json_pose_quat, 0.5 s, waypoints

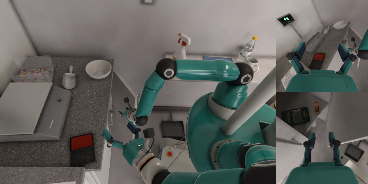R 580 -109 187, 55 -52 -65, -66 -75 4, 42. L 508 186 536, 80 -60 -7, -57 -70 -44, 96. Camera 396 442 1048, 12 -64 -76, -97 -24 5
{"right": {"position": [0.580, -0.109, 0.187], "rotation": [0.163, 0.854, -0.312, 0.383], "gripper": 0.042}, "left": {"position": [0.508, 0.186, 0.536], "rotation": [0.065, 0.626, -0.382, 0.677], "gripper": 0.096}}

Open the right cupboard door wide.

{"right": {"position": [0.632, -0.167, 0.186], "rotation": [0.205, 0.796, -0.436, 0.367]}, "left": {"rotation": [0.065, 0.625, -0.382, 0.677]}}
